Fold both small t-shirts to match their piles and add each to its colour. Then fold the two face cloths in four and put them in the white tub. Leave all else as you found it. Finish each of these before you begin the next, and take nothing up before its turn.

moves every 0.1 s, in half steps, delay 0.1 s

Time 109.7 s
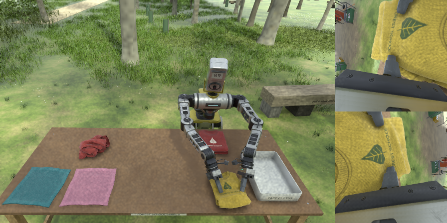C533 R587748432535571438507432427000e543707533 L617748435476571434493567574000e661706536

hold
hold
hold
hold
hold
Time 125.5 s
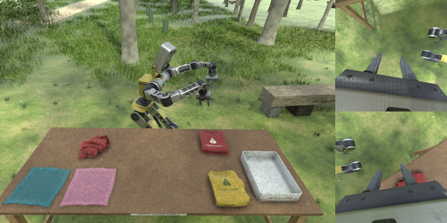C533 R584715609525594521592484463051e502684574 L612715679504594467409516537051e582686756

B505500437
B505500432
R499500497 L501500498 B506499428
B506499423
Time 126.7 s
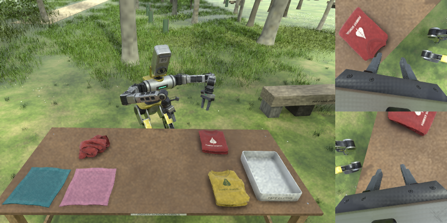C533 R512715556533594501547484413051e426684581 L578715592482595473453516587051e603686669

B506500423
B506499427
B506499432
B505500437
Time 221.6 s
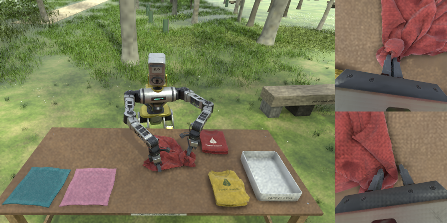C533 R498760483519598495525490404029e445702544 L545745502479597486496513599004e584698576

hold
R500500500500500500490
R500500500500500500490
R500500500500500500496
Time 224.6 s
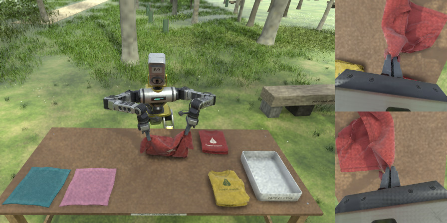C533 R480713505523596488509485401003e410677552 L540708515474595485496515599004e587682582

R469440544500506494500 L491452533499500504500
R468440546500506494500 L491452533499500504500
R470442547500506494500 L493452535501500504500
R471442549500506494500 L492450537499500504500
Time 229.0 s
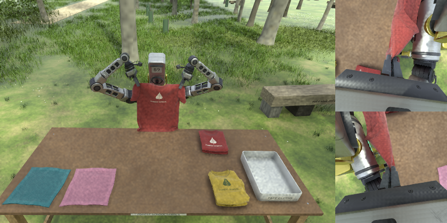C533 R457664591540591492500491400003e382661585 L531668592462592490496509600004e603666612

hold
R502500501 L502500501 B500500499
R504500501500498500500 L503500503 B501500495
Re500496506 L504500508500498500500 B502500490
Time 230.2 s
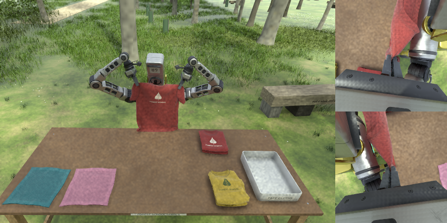C533 R456664591539592491498491400003e379659593 L530668591461592491499509600004e603667602

R509500497500496500500 L508500509500496500500
R508500496500496500500 L506500508500496500500
L506500506500496500500
R503500499
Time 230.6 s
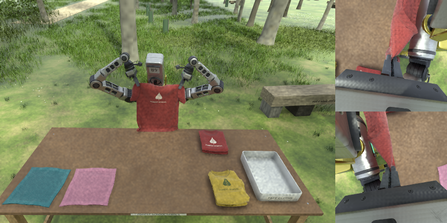C533 R457664591539592492500491400003e379659592 L531668592461592490496509600004e603668603

L502500501
hold
hold
hold
R501510485 L501510485
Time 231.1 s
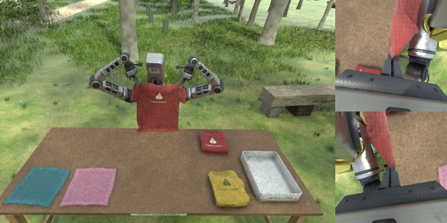C533 R457664591539592492500491400003e380659592 L531668592462592490496509600004e603668603

R502522469501500503500 L504520470501500498500
R504534451503502505500 L505532453503498497500
R503540440503502505500 L505540445504498495500
R503544434501502504500 L505544441502498494500
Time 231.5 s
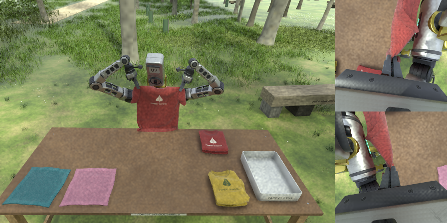C533 R458669583537593493499492400003e379662588 L532673585463593491496508600004e604671600

R503546434501502504500 L504546438501498496500
R504548438503502505500e502516482 L505546439501496496500
R504548438503502505500 L505546441501496496500
R504548438501502504500 L504546442501496496500e499516485
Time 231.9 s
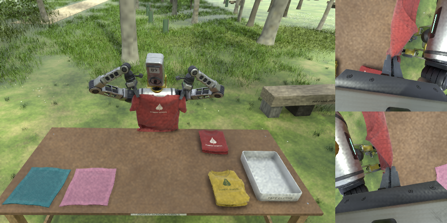C533 R458680568534594494498494400003e379666584 L533684571467594492494506600004e604676596

R504550438501504504500 L502548442503496497500e499516485
R503552440503504505500 L504550442503496497500e497516484
R502552442503504503500 L502552442501498496500
R502552442501504503500 L502552444501496496500
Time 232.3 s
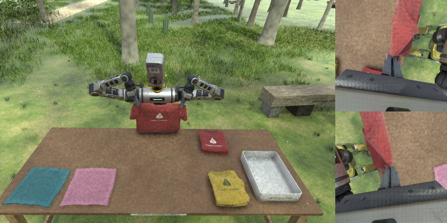C533 R459691555530595495496496400003e381670579 L533694558469595493492504600004e603680592

R502554444501504503500 L502552444503496497500
R502554444503504503500 L504552444503496497500
R502556444503506503500 L503552446501496496500
R502556444501506504500 L503552446501494496500
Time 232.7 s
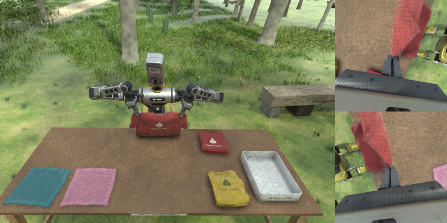C533 R459702544528596496494498400003e382675574 L533704548472596495489502599004e602684587

R502556444501506504500e513512481 L503552446503494497500
R502556444503504503500 L503554446503496497500
R502554444503506503500 L503554446501494496500
R502556444501506503500 L501554446501494496500
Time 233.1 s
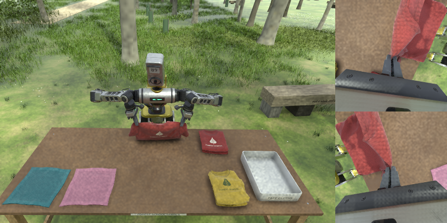C533 R459714532526597497490500400003e385679569 L534716536474597496486500599004e599688582

R504556444501506503500 L502552444501494496500
R502554444501506503500 L502552444501494496500
R502554442501508504500 L504552444501494496500e478510476
R502552442501508504500 L504550444501492496500
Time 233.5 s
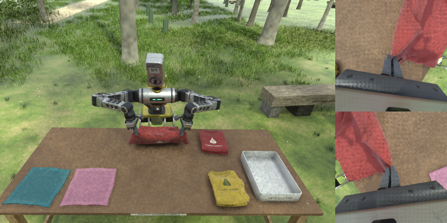C533 R460726520523597498486501401003e390683563 L534727524477597496481499598004e594692577

R502552442501508504500 L502548442501492496500
R500552441501508504500 L502550444501492496500
R502554442501510504500 L502550444501492496500
R503554440501510504500 L502550444502490494500
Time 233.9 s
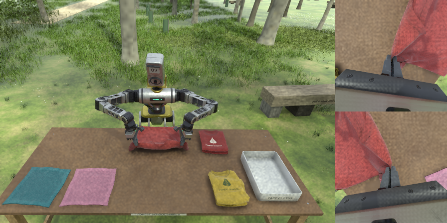C533 R460737508520598497480501402003e397688558 L535738512480598497476499597004e587695570

R503552440501510504500 L502550442500490494500
R501552439501510504500 L502550442499490496500
R501550439501512504500 L505550441501488496500
R501550439499512504500 L503550440499488497500
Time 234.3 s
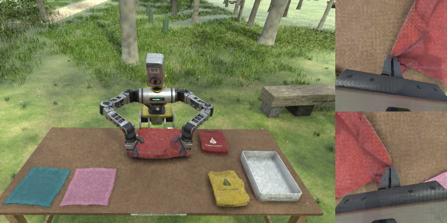C533 R460749495516599497473502404003e408693552 L535749500484599496469498595004e577699564

R502550442495512503500 L502548442497488497500
R501540452495510503500 L500538454494490498500
R501526465496508501500 L500526466496492499500
R502512482 L501514484
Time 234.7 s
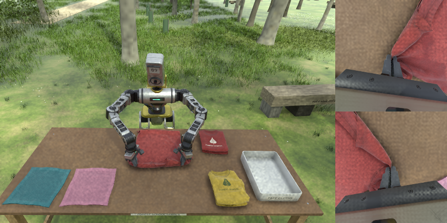C533 R460758484514599495466500406003e417699549 L535758489486599494461500592004e568703560

hold
R500500500 L500500500498500499500
hold
hold
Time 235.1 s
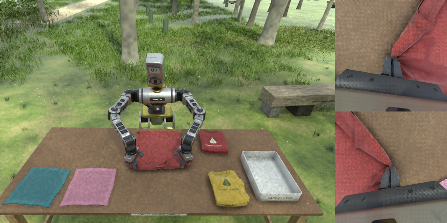C533 R461759482514599493465499406003e417699549 L535759488486599493460501592004e567703559

hold
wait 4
R498500499500502500513 L501498498498500499513
R498496499497500501521 L501494496498500499520
R500478500496496501500 L501478498497504501500
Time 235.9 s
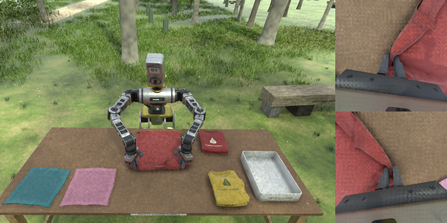C533 R460759482514599493465498407024e417699549 L536758487487599492460502592024e567703560

R503460505496492499500e491470503 L495460503497508501497
R511456518499486496500e482470509 L487456515497516503500
R520464534499478496492e473482510 L474466527496522505493
R530482550499476496500e470490509 L463482541498524506500
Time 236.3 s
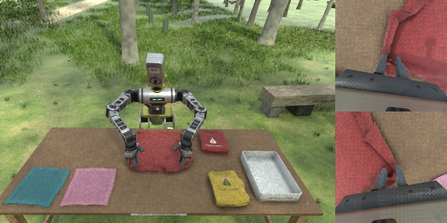C533 R464750487517598493477497403016e413694550 L532750491483598491472504596024e571700561

R538494559500478494494 L455494553501522504487
R541502562500478494500 L452502558501522504500
R541506562500478494500 L455508555500522506500
R534524551497480495500 L464524545498520506500
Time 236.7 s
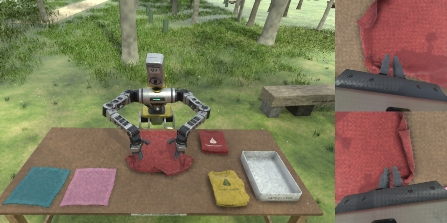C533 R471750499522597495490497401010e408693552 L523750501478597494486503599011e577701564

R528544537497482497500 L473542531497518503500
R520548509496486499500 L481546506495514503500
R514540482496492499503 L488540479496508501503
R507524452494496498500 L495524450494504500500
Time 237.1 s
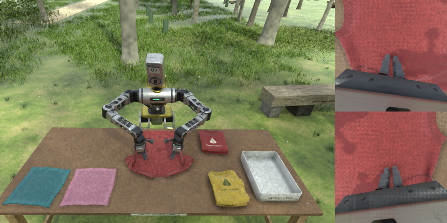C533 R476759501524597494501494400012e408697551 L519759503476597493496507600014e577705564

R503510434490500499496 L499510432491500501494
R504500423485502499500 L502500425485498499500
R505500422481502500500 L502500423482498498500
R503500421477502499500 L503498421475498498500
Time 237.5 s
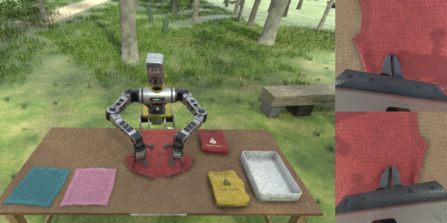C533 R476760486524596485500484401007e416700549 L519760488476596484496516599005e568706560

R501500420473504499500 L503498419473496499500
R502498418469504498500 L503498419468496500500
R502496423465504497500 L503496421466496500504
R499480439467504498500 L504482438466496500500
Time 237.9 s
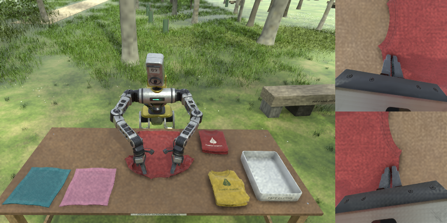C533 R477760468525589461497461408007e422702548 L519759470477589461493539592008e560708558

R496464461473504499505 L505462460470496501504
R492444480481504500500 L511444480481496500500
R487434496492504499507 L514434496494496500505
R480430508503510497500 L516432509503490503500
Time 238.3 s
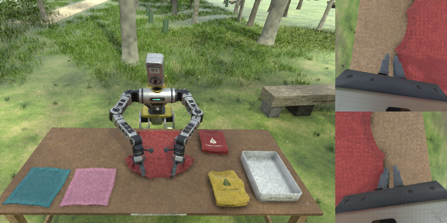C533 R475750464524584451495451413018e419698549 L521749466478584450491549587017e564704558

R479434518511516493505e480456508 L521436520510484508505
R478442529517522493500 L522444528516478509500
R478452535521526492503 L521452532518474508504
R479464537521528492500 L520462536520472509500
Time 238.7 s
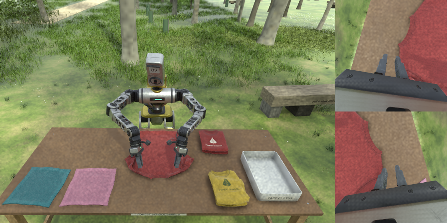C533 R470736470521589458476463410026e415689550 L526736472481588457473537589026e568697560

R480470536521530492504 L518470535523472507503
R482476536523528495500 L518478533523472507500
R480482536525528495503 L514482534523472506503
R482486534524528497500 L516486535523472506500
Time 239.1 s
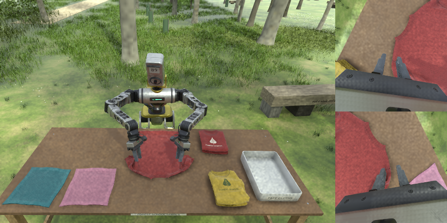C533 R466732477517593468459478412033e413685552 L529732479484593467455523586032e569692561

R484488535524528497500 L514488534524472504500
R489492528519522500500 L512492527520478502500
R490496518513514500500 L506494519515486501500
R495500509506506500500 L505500510506492500500
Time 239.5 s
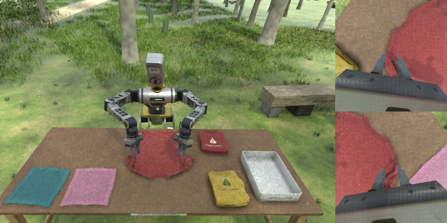C533 R464730483514597479444490417033e413683552 L532730484486597478441510580032e568690561

hold
L500500500500500500500
R500500500500500500500
hold
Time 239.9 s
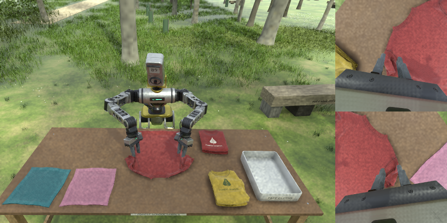C533 R463730483514597479444491418033e413683552 L532730485487597479440509580032e569690561

R503500503 L502500501
R511500516503506499500 L507500504504492501500
R520500534507514498500 L512502508506484502500
R532500555509522497500 L517502514508476502500
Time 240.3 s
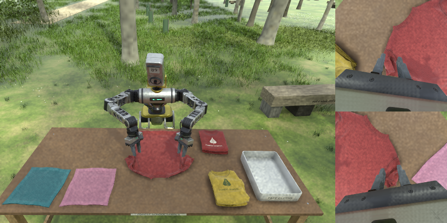C533 R466730487514597481440493420033e412682553 L533730486487597480436507576032e569690561

R543500569510528495500 L520502517510468501500
R547500574510530495500 L521500520512466502500
R549502575512528496500 L521502520510466501500e514488509
R551502576512528496500 L521504520510466501500e516492509
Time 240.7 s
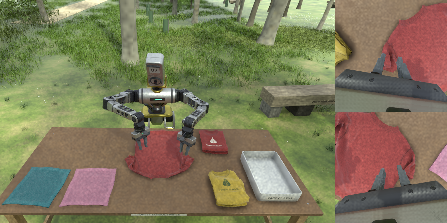C533 R477730504514598486423502436033e411680554 L538730490491598485418501557032e572689563

R553502576512528496500 L520504521510464501500
R553502576512526496500 L518506521510464501500
R553502576511526497500e520480502 L518506521508466501500
R554502579509524499500 L517506520508466501500
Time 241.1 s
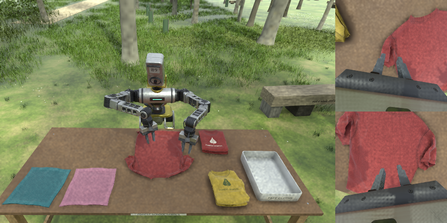C533 R487730518514599490413508451033e414676554 L542731494493599489407497536032e576689564

R554504579509524499500 L517508520508464501500
R556506579509522497500 L514508521509464499500
R557506578509522499500 L514510521507466498500
R558508580508520501500 L513510523506468500500
